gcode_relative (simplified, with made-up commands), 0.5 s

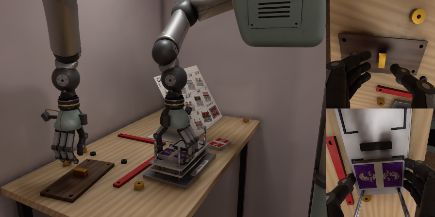R 330 5 877, -1 1 -100, -100 2 1, 85, tips 0 -54 145, 23 48 146, 0 48 147, -23 48 147. L 586 174 887, 0 0 -100, 16 -99 0, 35, tips 0 27 145, 23 -26 147, 0 -26 147, -23 -25 146. Base. Camera -42 741 1250, 47 -84 -27, -88 -48 -2

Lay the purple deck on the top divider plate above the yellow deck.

T1 G91 G1 X0.0 Y-0.1 Z-1.0 A0.0 B0.0 C0.0 S88.0
T1 M100 (thumb) 0.0 -12.9 0.6
T1 M100 (index) 0.0 7.0 0.3
T1 M100 (middle) 0.0 7.1 0.3
T1 M100 (ring) 0.0 7.1 0.3
T2 G91 G1 X-0.1 Y0.0 Z0.0
